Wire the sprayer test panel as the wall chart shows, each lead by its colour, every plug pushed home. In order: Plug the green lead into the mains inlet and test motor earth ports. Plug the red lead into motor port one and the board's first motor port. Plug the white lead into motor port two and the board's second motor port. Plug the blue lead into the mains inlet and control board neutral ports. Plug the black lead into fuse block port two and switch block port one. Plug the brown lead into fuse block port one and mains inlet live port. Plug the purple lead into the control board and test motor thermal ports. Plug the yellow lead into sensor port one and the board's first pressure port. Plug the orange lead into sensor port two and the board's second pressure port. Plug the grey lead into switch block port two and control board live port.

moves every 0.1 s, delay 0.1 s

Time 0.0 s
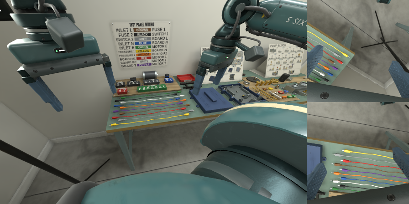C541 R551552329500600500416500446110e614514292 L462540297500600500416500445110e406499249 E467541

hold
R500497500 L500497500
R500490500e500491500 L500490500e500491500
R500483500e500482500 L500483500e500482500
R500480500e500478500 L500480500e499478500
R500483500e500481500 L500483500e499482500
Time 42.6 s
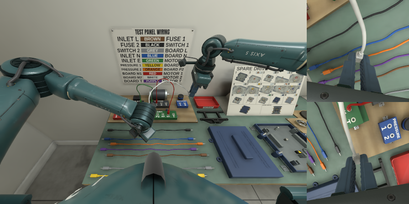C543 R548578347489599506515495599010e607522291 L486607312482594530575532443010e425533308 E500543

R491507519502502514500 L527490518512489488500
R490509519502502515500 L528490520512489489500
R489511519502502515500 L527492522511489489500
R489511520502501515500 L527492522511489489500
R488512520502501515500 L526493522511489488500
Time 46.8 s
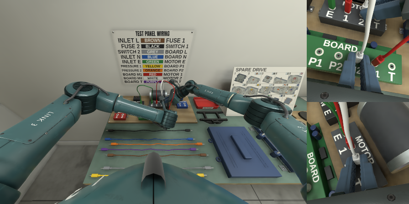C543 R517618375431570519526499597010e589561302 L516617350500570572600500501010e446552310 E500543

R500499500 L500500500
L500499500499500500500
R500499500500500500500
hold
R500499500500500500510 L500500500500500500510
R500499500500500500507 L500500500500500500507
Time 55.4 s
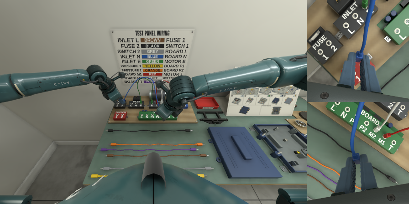C543 R513592328485592537570483569010e594524301 L459599356524592530556513418010e391537290 E500543

R483503511508508515500 L513508516507493484500
R483506513509508515500 L513512517507494484500e500515499
R482511515509508515500 L514515518506494485500e502514501
R482522519507507514500e494531505 L512517515506495487500
R483531522506506512500e490535504 L509516511505495489500e501510500
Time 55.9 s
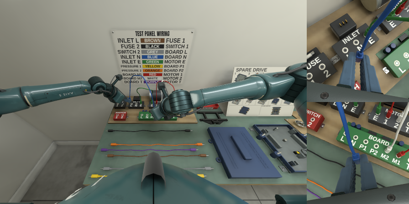C543 R504596335469578555583494555010e594535302 L466605366544578545567504426010e390545289 E500543

R485535524504504507500e485531505 L506511507503497493500e502510500
R486534523 L505507505e504509502
R486522523 L509504509
R488510521 L513502514
R493502513 L510502510
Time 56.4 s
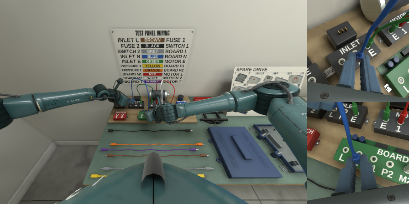C543 R496611347464571561587500550010e586549305 L470610371550571550571500430010e393550290 E500543

L504501504
hold
hold
hold
hold
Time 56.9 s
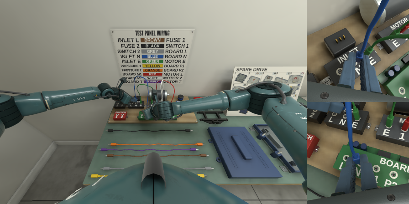C543 R494612350464571561587500550010e584549306 L473610373550571550571500430010e396551293 E500543

hold
R500501501 L499502500
R499502502501500500500 L499503501
R499503501 L499504501
R499503500 L500503501
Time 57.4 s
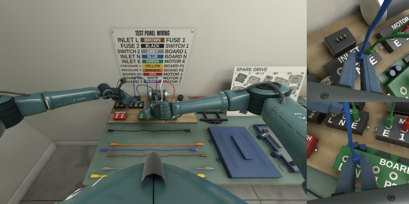C543 R494612351465570562587500550010e584550306 L473611374550571550571500430010e396551293 E500543

R500504500 L500504500
R500506500 L500506500
R500510500 L500510500
R500512500 L500512500
R500509500 L500510499
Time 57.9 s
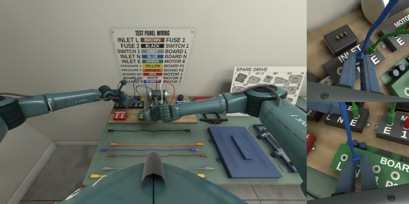C543 R494615351464570562587500550010e583552306 L473614374550570551571500430010e397553293 E500543

hold
hold
hold
R500508500498500499500 L500509500
R500513500 L500513500498500501500
R501515500 L500515500
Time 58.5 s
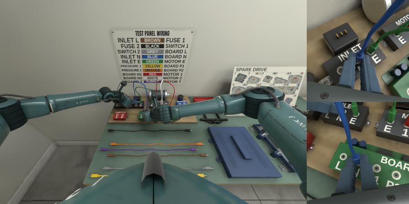C543 R494617352465570562587499550010e583554306 L473616375550570551571500430010e397554294 E500543

R501516500 L500516500
R500512500497500499500
R500511500
R500506500498500499500e497496502 L500506500
R500501500 L500500500499500501500
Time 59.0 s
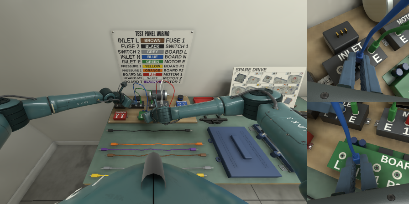C543 R494618352464570562587499550010e583555306 L473617375550570551571500430010e397555294 E500543

R501499500 L500499500
R501499500499500500500
L500499500500500500500
hold
R500499500500500500510 L500499500500500500510
R500500500500500500507 L500499500500500500507
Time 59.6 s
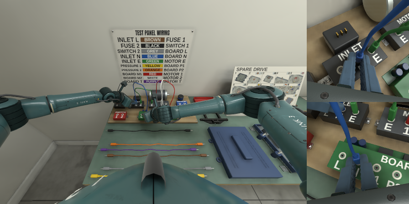C543 R494618351464571561586500550010e583553305 L473616374550570550571500430010e397554293 E500543

L500500500
hold
R501499499 L499500499
R503494495 L496495496
R506488490 L493489492
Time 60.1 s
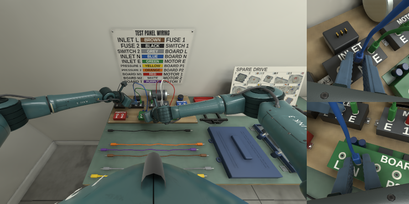C543 R494618351464571561586500550017e583553305 L473616374550570550571500430017e397554293 E500543

R509480485 L492486491
R513473480500500499500 L492487492
R514465477498499497500e515471497 L494490494499502503500
R515462475497497494500 L496491494497503507500e499488501
R518467477495494489500 L492487489495504511500e498480501
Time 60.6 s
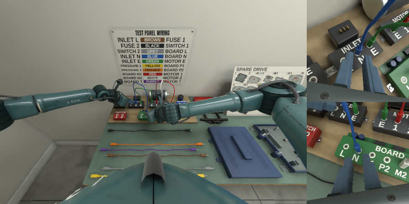C543 R499605342465572560586499551017e590545304 L469610370549571550570501429017e392550290 E500543

R521477481493492486500 L487483483494505513500
R521487486491492485500 L486486481494506515500
R519492490491492484500 L488490482493507515500
R517496492491492484500 L490494484493507516500
R516498493491492485500 L490495484493507516500
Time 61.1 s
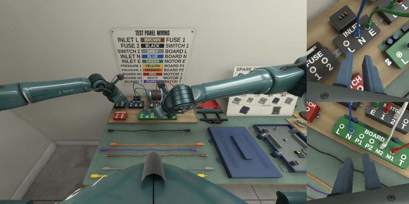C543 R509594333476585546577487563017e594528301 L463603362535586538562509422017e391541290 E500543

R517500494492492485500 L490496483493506516500
R517501495492491485500 L490497483493506516500
R517503496491491485500 L491498483493506515500
R518504496491492485500 L490500483493506515500
R518505496492492484500 L490501483494507516500
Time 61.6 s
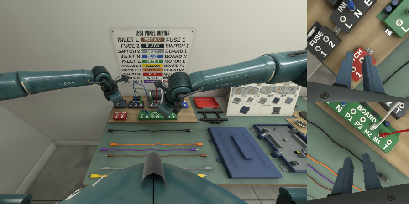C543 R518594329495596529561480577017e592521301 L458601353511596524548515414017e394534292 E500543

R518506497492492484500 L490501483494507516500
R519507497492492485500 L490502482493506515500
R519508497492492485500 L490503482493506515500
R519509497492492485500 L490505483493506516500e513491508
R519511498492492485500 L490506483493506516500
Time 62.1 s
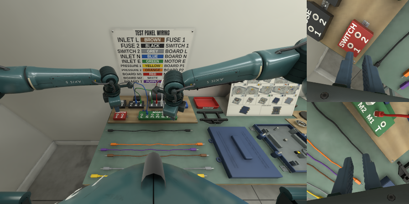C543 R528597327519597515542478588017e586520303 L452602343486598512533516407017e399531296 E500543

R518512498492492485500 L491506483493507516500
R518512497491492485500 L491507483494507516500
R517512497491491485500 L491508484494506515500
R516512498492491485500 L492509485493506515500
R515514499492492485500 L493510486493506516500
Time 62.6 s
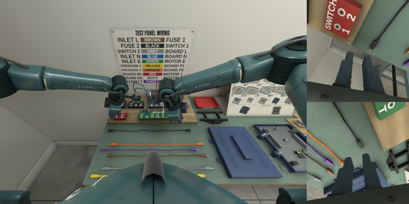C543 R537603325543590504523485596017e579522306 L447606334459591504517512402017e407529300 E500543

R515515500492492485500 L493511487494506516500
R516519502492491485500 L494515488494507515500
R516523504492492486500 L495519489493507515500
R514527506494494489500 L497523492495505512500
R511527506496496493500 L500524495497503508500
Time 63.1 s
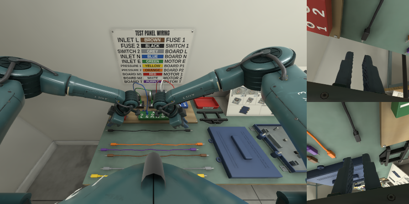C543 R546613326566575500505496600017e569530309 L444613328435576501503503400017e418533306 E500543

R506517504 L500516498
R501506501500499499500
hold
L500500499
R501500500 L499501500
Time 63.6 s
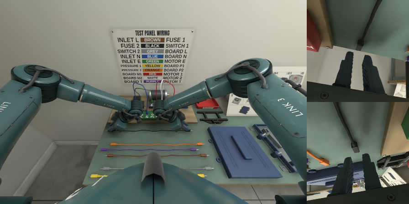C543 R549620327571570499501500600017e566536310 L443620326429571500500501400017e423538308 E500543

R504505500 L495505500
R507510499 L492511500499500500500
R506513499 L492513500
R504512499 L495511500
R502509500 L498508499
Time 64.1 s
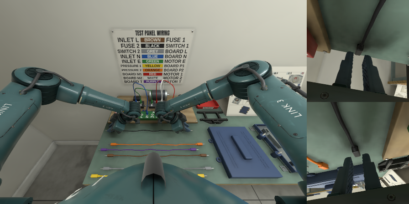C543 R551624327571571500501500600017e567537310 L441624326429571500500500400017e422540307 E500543

R500506500 L500507499
hold
R500501500
R500500500500500500483 L500501501500500500483
hold
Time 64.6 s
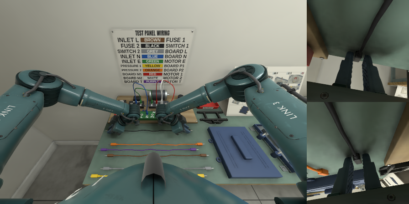C543 R551627327571571500501500600017e567539310 L440626326429571500500500400017e422542307 E500543

L500501500
hold
R500499500 L500498499
R498490499500500501500 L500487499
R494479497501501502500 L500473501500499498500
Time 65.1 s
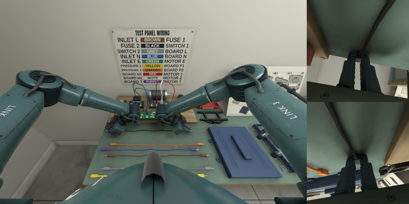C543 R551626327571570500501500600010e567539310 L440626326429571500500500400010e422542307 E500543

R485471492503504504500 L499461505501499495500
R477469488505506507500 L498455511501499491500
R472469487507508510500e503476497 L497458517501498489500
R471472487509509511500 L495465523502498487500
R470476488509510512500 L494474527502498486500
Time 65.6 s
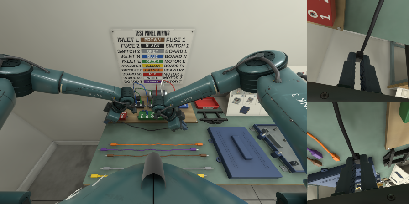C543 R542612323563578500509493599010e569529309 L440607330438579500502501400010e413529303 E500543

R469479490509510513500 L493480529502498485500
R468482493509510513500 L493485530502498485500
R468484494509510513500 L493487531503498485500e488496492
R465485497510510513500 L493490530503498485500
R463487499510509513500 L493492528503498485500
